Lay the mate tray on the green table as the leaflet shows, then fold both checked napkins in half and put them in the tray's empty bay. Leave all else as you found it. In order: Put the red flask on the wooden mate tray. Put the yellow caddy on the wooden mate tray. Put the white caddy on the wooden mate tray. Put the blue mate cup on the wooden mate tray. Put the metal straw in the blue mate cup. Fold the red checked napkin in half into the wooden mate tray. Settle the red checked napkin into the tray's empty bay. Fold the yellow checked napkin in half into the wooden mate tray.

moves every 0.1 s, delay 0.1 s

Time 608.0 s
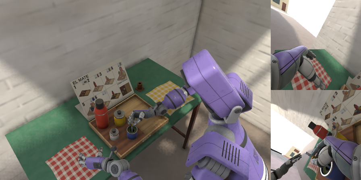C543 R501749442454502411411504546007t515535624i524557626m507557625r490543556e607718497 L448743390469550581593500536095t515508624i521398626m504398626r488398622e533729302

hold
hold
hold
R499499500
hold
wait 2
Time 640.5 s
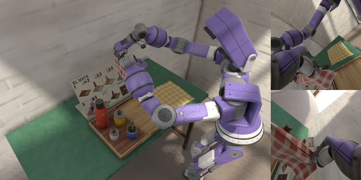C543 R481685518483594528405492469000t516540622i522547624m504548626r487547622e574673534 L509685475484595528439513422000t514463623i521452625m504454625r487453622e535672389

R499530484499499500500 L501530485
R499539483498499499500 L502538485498499499500
R498544483498498498500 L502543485498499498500
R498547483497497498500 L504547486497499498500e508519483
R498546483495496497500 L505547487495498498500e508515486
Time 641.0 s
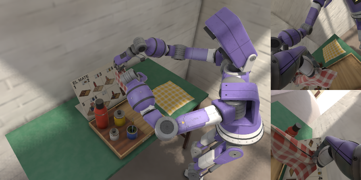C543 R480706509484596524406493466000t516540622i522547624m504548626r487547622e575685532 L510706467485596525440511421000t514463623i521452625m504454625r487453622e539683380

R499548482493495496500 L508548488492498496500e507515491
R499546481491494495500 L509546489491498494500e506514495
R498547480490494493500 L508547487490497493500e505513497
R496543479490495493500 L506544486490497493500
R497543479492495493500 L504542486491497494500
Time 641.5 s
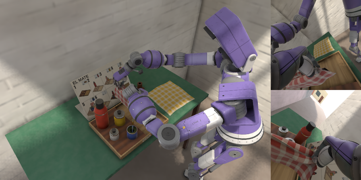C543 R479731497493599508410497457000t516540622i522547624m504548626r487547622e574694524 L515731459495600508444504417000t514463623i521452625m504454625r487453622e542690378

R498541483494496494500 L503540488493498495500
R500535490496498497500 L503535493496499497500
R503530496497499499500 L504530498
R506526503 L506526504499500500500
R508522507 L509522508
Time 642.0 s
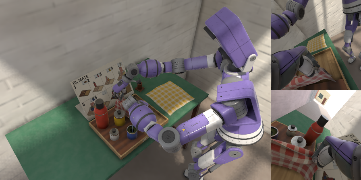C543 R480749492499600500411499454000t516540622i522547624m504548626r487547622e574699517 L518749456500600501446501416000t514461623i521451625m504453625r487453622e544697379

R511519510 L511519510
R513517512 L514517512
R515515514 L515515514e501506505
R515513514 L516513514
R516514515500500499500 L515512514
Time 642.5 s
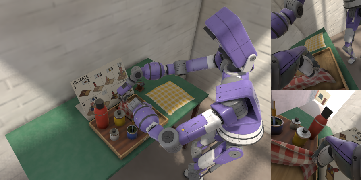C543 R487758499499600500411499454000t516540622i522547624m504548626r487547622e581707524 L525758463500600500446500416000t513461623i521452625m503453625r487453622e545701382

R516514514 L515513514
R515514513 L515514514
R514515513e513507513 L515516513
R514516513 L514516513
R513517513 L513517512
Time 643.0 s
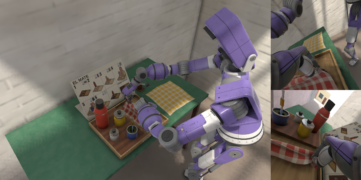C543 R496766506500600500411500454000t516540622i522547624m504548626r487547622e589712531 L533766470500600501446501416000t513461623i521452625m503453625r487453622e547706386

R511516511 L512516510
R510515509 L511515509
R510515508 L509515508
R509514508 L508514508
R508513507 L507512507
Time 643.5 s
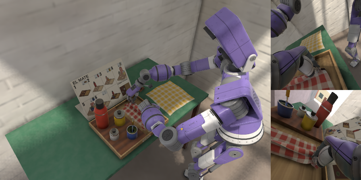C543 R501774511500600500411500454000t516540622i522547624m504548626r487547622e594716533 L538775475500600501446501416000t513461623i521452625m503453625r487453622e549711390

R506512506 L507512506
R504508504 L504508504
hold
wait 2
R500500500t503528487i497481490m502488493 L501499500t506469485i497521489m502511494
R500499500t501515495i498494497m501501498r499510502 Lt504483493i499508496m501498498r499489502
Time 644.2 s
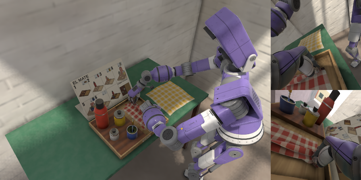C543 R503778513500600500411500454000t516541622i522547625m503548626r487547622e596717534 L540778477500600501446501416000t513461623i521452625m503453625r487453622e550713392

Rt500486502i501520503m500527502r498524503 L500499500t502513502i500478503m500475502r498476503
R501499501t499464503i502535502m500537500r499539501 L500498500t502535502i501463501m500461501r497460501
R501498501t500462503i501538500m501537499r501532498 Lt502540501i500461499m501467500r501472499
Rt500474500i499523498m501520497r502519497 L500498501t500526500i499478498r503485498
R500498500i498512498r502508498 Lt500509499i499491499m501491499r503492498
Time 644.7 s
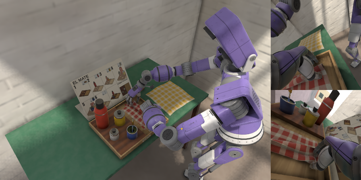C543 R503777513500600500411500454061t515509626i522583627m504587626r486586623e596717534 L540777477500600501446501416062t516493625i522415626m504416626r486415623e550712391

L501499501t500501500i499494500m500493500r501494499
R500498501i500503500 L502499501i500494499
R501497501 L502497502i500494499m500494500
R501493501 L503492503i500494499
R501487501 L503485503i500493499m500495499e495492498
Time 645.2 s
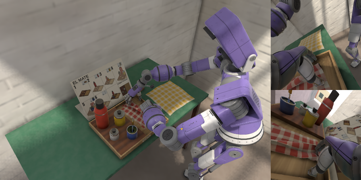C543 R503776513500600500411500454072t515503624i521591626m504591625r488591622e596716535 L540776477500600501446500416070t515497625i521413626m504410626r488409622e549712391

R501481501 L503478502i500492499
R502477502 L502474501i500496500m500501500
R503472503 L505472504i500502501m500503501
R505469507 L511475509499501499500i500504501
R516483519499499500500 L521494519499502499500
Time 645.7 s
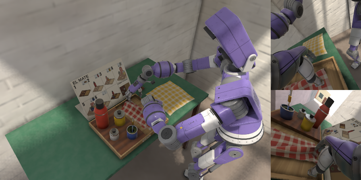C543 R504763515499600500411500454072t515503624i521591626m504591625r488591622e598713541 L542763479500600501446501416074t515497625i521407625m504409625r488409622e546707390

R526500532498497499500 L530513528499503499500
R531512538497496498500 L535519535
R532515537498495499500 L536515537500501500500
R533517535498494499500 L537510536e507509532
R534515534499494499500 L540506536501499500500e507507532
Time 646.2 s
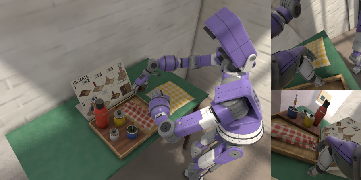C543 R519765531501600497415499448072t515503624i521591626m504591625r488591622e613713551 L559768495501600499443500418072t515497625i521410626m504410626r488409622e549713406

R537511533500494499500 L540502535
R539506530501494500500 L541500533501498501500
R541502528501496501500 L539499529501497501500
R542500527501497501500e538486518 L537500526
R539500524501498500500 L528502519
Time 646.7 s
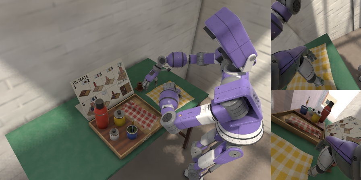C543 R540769548500600498420499440072t515503624i521591626m504591625r488591622e631709560 L580769513500600500446500416072t515497625i521410626m504410626r488409622e555717422

R535501521501499500500 L519503512500499500500
R526503516 L509503505
R517504511
R508503505
hold
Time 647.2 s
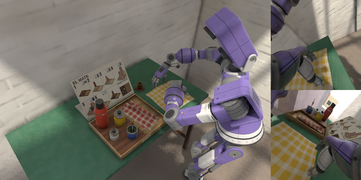C543 R554770557500600499421499439072t515503624i521591626m504591625r488591622e642705563 L587770517500600500447500415072t515497625i521410626m504410626r488409622e558718426

R500500500
R500500500501499500500
hold
R500500500500500500500
R499500499t500503500i500498500m500497500r500497500 L500500499
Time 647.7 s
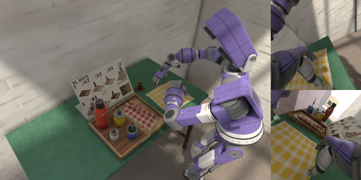C543 R554770557500600500421500438072t515503624i521591626m504591625r488591622e642705563 L587770517500600500447500415072t515497625i521410626m504410626r488409622e558718426

R494500496t500509500i500492500m500491500r500492500 L498499492
R488499490t500513500i500489500m500488500r500488500 L496498483
R480498483t500512500i500489500m500488500r500488500 L494496471
R473498476t500501500i500497500m500497500r500495500 L492495461
R468499471t500508499i500495499m500498500r500495500 L491494457
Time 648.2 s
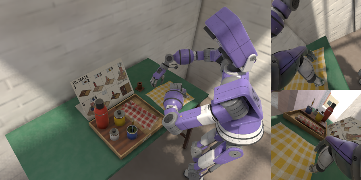C543 R546770550500600500421500438047t515516624i521578626m504577625r488577622e635708561 L585769505500600501447501415072t515497625i521410626m504410626r488409622e554718414

R465499469t499500500i500497500m500498500r500498500 L491495458
R463500467t500503500i500495500m500496500r500497500 L493496466
R463501467t500506500i500496500m500498500 L495497477
R464501467500499500500t502521496i500489498m500495499 L497498489
R464500466t500501500i500499500m500500501
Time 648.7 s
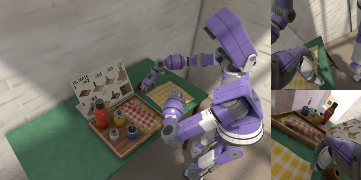C543 R527770533500600500422500438032t515525624i521571625m504574625r488574622e617714552 L582767490500600501447501415072t515497625i521410626m504410626r488409622e552717398

R463500466m500499501
R464499467i500505501
R464498467
R464497467
R467498471
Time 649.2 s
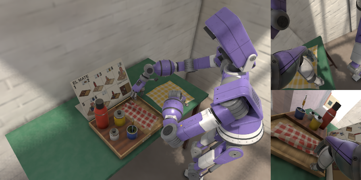C543 R507769515501600499422500438037t515520624i521573625m504573626r488574622e597714538 L582767490500600500447500415072t515497625i521410626m504410626r488409622e552716399

R471499474
R478502481
R485504487
R493503494
hold
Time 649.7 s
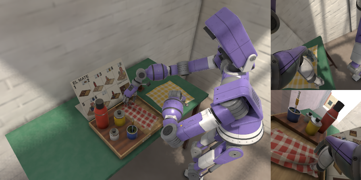C543 R497770506501600500422500438038t515520624i521573625m504573626r488574622e586711527 L582767490500600500447500415072t515497625i521410626m504410626r488409622e552716399

R499499500500500501500
hold
R500501500
R500506500
R500510500
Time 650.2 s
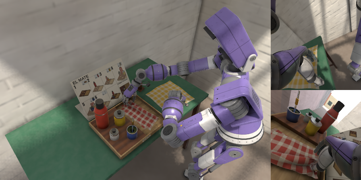C543 R496771506500600500422500438038t515520624i521573625m504573626r488574622e586711527 L582767490500600500447500415072t515497625i521410626m504410626r488409622e552716399

R500513500
R500514500
R500514500
R500513500
R500508501
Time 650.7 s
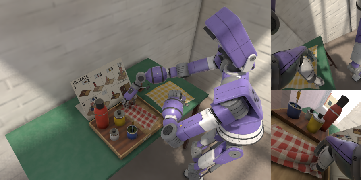C543 R496778506500600499422500438038t515520624i521573625m504573626r488574622e585712523 L582767490500600500447500415072t515497625i521410626m504410626r488409622e552716399

hold
hold
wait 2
R501500499t500506500i500495500m500494500r499495500
hold
Ri500495500m500494499r500495500
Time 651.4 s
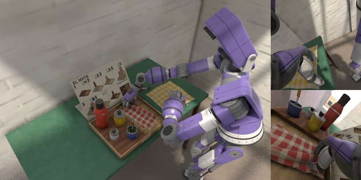C543 R497779505500600500422499438030t515524624i521569625m504569626r487571622e585713523 L582767490500600500447500415072t515497625i521410626m504410626r488409622e552716399

Rt500504500i500495500m500494499r500495500
Rt500504500i500495500m500495500r500495500
Ri500495500m500496500r500495500
Rt500504500i500495500m500496500r500494500
Rt500504500i500495500m500495500r500494500
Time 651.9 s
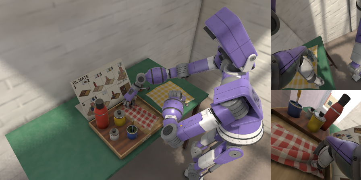C543 R497779506500600500422500438017t515530624i521562625m504562625r487563622e585713523 L582767490500600500447500415072t515497625i521410626m504410626r488409622e552716399

Rt500504500i500495500m500495500r500494500
Rt500504500i500495500m500495500r500494500
Rt500504500i500494500m500495500r500494500
Rt500504500i500494500m500495500r500494500
Rt500505500i500494500m500495500r500494500
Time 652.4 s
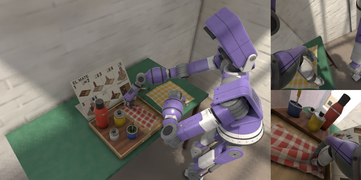C543 R497779506500600500422500438003t515536624i521554626m504554625r487554622e585713523 L582767490500600500447500415072t515497625i521410626m504410626r488409622e552716399

Rt500505500i500494499m500495500r500494500
Rt500505500i500494498m500495500
Rt500506500m500496500r500497499
Ri500497499m500499499
Rt501517494i499490496m500495497
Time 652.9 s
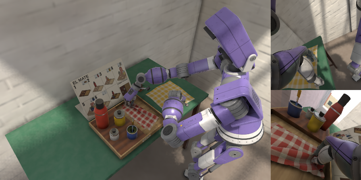C543 R497779505500600500422500438000t515538626i522551626m504549626r487547621e585713523 L582767490500600500447500415072t515497625i521410626m504410626r488409622e552716399

Rt503530486i497482492m501491495
Rt505539478i496476488m501488493
hold
Rt505537480
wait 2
R501497502
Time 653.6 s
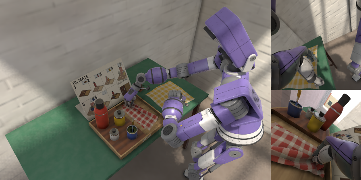C543 R497779506500600500422500438000t515541625i522551626m506549626r487547621e585713523 L582767490500600500447500415072t515497625i521410626m504410626r488409622e552716399

R502493505
R503492508500501500500
R503494509500502500500
R503496510500503500500
R503498512500503500500
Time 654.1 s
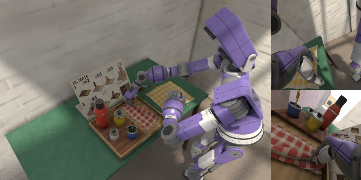C543 R498776509500600500421500439000t515541625i522551626m506549626r487547621e588713528 L582767490500600500447500415072t515497625i521410626m504410626r488409622e552716399

R503499512500504500500
R503499511500503500500e506499510
R502500506500502500500
R500500502
L500500500
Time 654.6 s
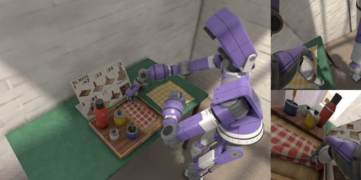C543 R499775514500600500418500443000t515541625i522551626m506549626r487547621e590713531 L582767490500600500447500415072t515497625i521410626m504410626r488409622e552717399

hold
R500500500
Rt504535481i496478489m499489494
R501500500t503522489i498489495m499498497r500507501
R502501500t500498498i499509501m499512500r499517501
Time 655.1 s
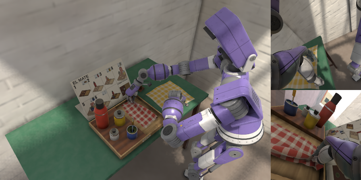C543 R499775514500600500418500443000t516540625i523551626m508549626r487548621e590713531 L582767490500600500447500415072t515497625i521410626m504410626r488409622e552717399

R503501499t499483500i500519500m497518500r500518501
R503501499t499479500i499520499m498517500r500518500
R503501499t499482501i499514499m498513500r501509499
R503501500t500494500r501506499
R502501500i499501500m500503500
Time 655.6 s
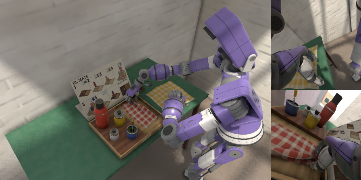C543 R501776513500600500418500443035t515521624i521572625m504571625r487570621e591714532 L582767490500600500447500415072t515497625i521410626m504410626r488409622e552717399

R502500500
R502494500i500499500
R502488501
R502483501
R502480502
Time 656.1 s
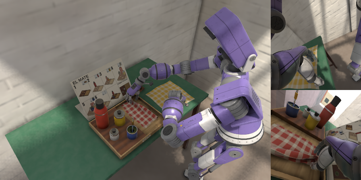C543 R502772514500600500418500443034t515522624i521571625m504571625r488572621e593714535 L582767490500600500447500415072t515497625i521410626m504410626r488409622e552717399

R501474502
R500470500
R500473500
R500481500
R500490500
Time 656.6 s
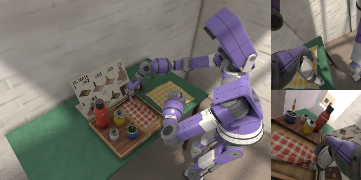C543 R502758514499600500418500443034t515522624i521571625m504571625r488572621e594710539 L582767490500600500447500415072t515497625i521410626m504410626r488409622e552717399

hold
hold
R501501501t500499500i500501500m500501500r500501500 L500500501
R505502505t500494500i500507500m500506500r500506500 L501502506
R512503510t500488500i500512500m500512500r500512500 L502505513
R521505518t500484500i500516500m500516500r500515500 L504510522
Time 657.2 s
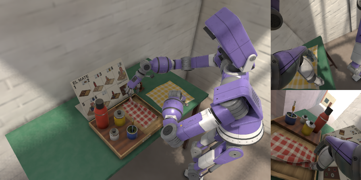C543 R503758515500600500418500443041t515519624i521575625m504575625r488575621e596711541 L582767492500600500447501415072t515497625i521410626m504410626r488409622e552717401

R528507525t500486500i500513500m500513500r500513500 L505515529
R533509530 L507519534
R535510533 L508518536501501501500
R536510536t500499500 L508504534e507499534
R535510535 L508489529501499500500
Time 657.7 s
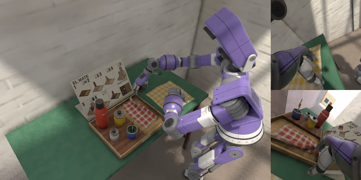C543 R520762530499600500418500443072t515503624i521590625m504590625r488590621e614712552 L585776508500600500446500416072t515497625i521410626m504410626r488409622e557720419

R535511535e534493518 L506486523
R535512533 L504491515
R538510531499498500500 L502495508500500500500
R542508528499496500500
R539505525500496500500
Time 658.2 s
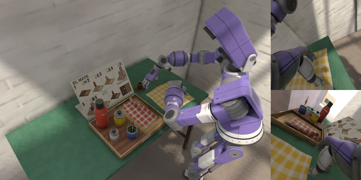C543 R540768548499600499419499442072t515503624i521590625m504590625r488591621e632708561 L587771518500600501447501415072t515497625i521410626m504410626r488409622e558718426

R535505522
R526506517500498499500
R517507512
R508505506
hold
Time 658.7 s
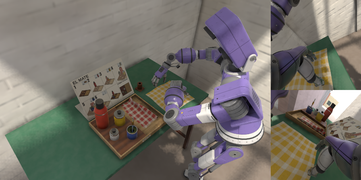C543 R554770558499600499421499439072t515503624i521590625m504590625r488591621e642705563 L587771518500600501447501415072t515497625i521410626m504410626r488409622e558718426

hold
hold
R500505499 L500505500
R500512499 L500511500
R501518499 L500517499
